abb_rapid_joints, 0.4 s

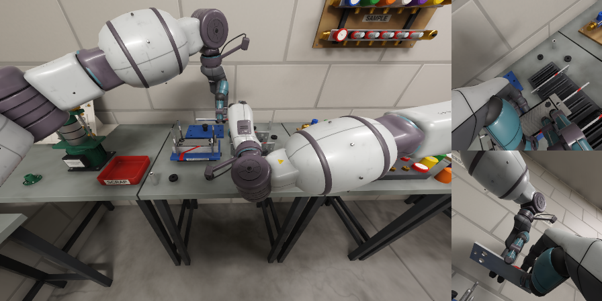R joints 135 39 -113 134 -20 -99 106, 738 -46 1003, 92 -1 -39, 39 0 92, 2, tips 21 45 153, 29 68 154, 5 68 154. L joints 132 25 -77 86 88 -100 56, 773 3 994, -49 1 -87, -87 7 49, 52, tips 21 -20 153, 30 -93 155, 6 -93 154. Torso joints 268. Base. Head -1 37. Camera 268 -2 1230, 79 -2 -61, -2 -100 0
T_ROB_R: MoveAbsJ [135.5,38.9,-113.5,134.4,-19.9,-99.4,105.8], vmax, fine, tool0;
T_ROB_R: g_MoveTo 2.3;
T_ROB_R: Set_thumb [21.3,45.4,152.7];
T_ROB_R: Set_index [29.4,68.2,154.1];
T_ROB_R: Set_middle [4.9,68.0,153.8];
T_ROB_L: MoveAbsJ [132.0,25.5,-77.2,85.5,88.1,-99.8,56.1], vmax, fine, tool0;
T_ROB_L: g_MoveTo 52.4;
T_ROB_L: Set_thumb [21.3,-20.1,153.1];
T_ROB_L: Set_index [29.7,-93.1,154.6];
T_ROB_L: Set_middle [6.0,-92.8,154.3];
Set_torso [267.9];
Set_base [0.0,0.0,0.0];
Set_head [-1.4,37.4];

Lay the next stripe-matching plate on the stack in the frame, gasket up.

T_ROB_R: MoveAbsJ [136.1,41.1,-113.1,137.6,-19.9,-100.3,104.6], vmax, fine, tool0;
T_ROB_R: g_MoveTo 11.2;
T_ROB_R: Set_thumb [21.2,39.8,152.7];
T_ROB_R: Set_index [29.4,74.3,154.1];
T_ROB_R: Set_middle [5.3,74.4,153.9];
T_ROB_L: MoveAbsJ [132.0,25.4,-77.2,85.6,88.1,-99.8,56.1], vmax, fine, tool0;
T_ROB_L: g_MoveTo 37.8;
T_ROB_L: Set_thumb [22.4,-36.0,151.1];
T_ROB_L: Set_index [29.8,-81.6,153.1];
T_ROB_L: Set_middle [5.9,-86.8,153.3];
Set_base [0.0,0.1,0.0];
Set_head [-1.5,37.4];
